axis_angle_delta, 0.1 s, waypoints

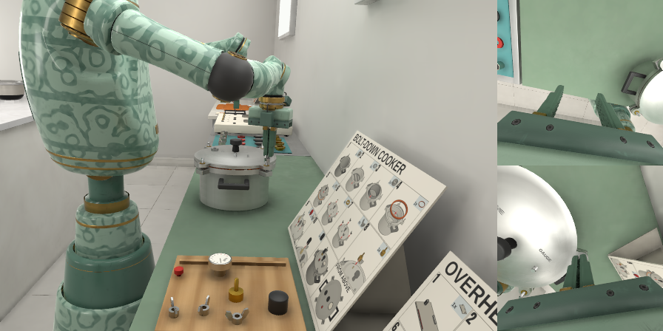R 454 -101 176, 0 0 -100, 89 -46 0, 2. L 411 329 254, 0 0 -100, -13 -99 0, 60. Base. Camera 242 -1114 422, 15 95 -27, 99 -14 4

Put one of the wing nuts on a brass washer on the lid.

right position: 0.0 0.0 -0.6; gripper: 0.0
left position: 0.0 -0.1 0.0; rotation: 0.94 -0.29 0.17 0.2
base: 0.0 0.0 0.0
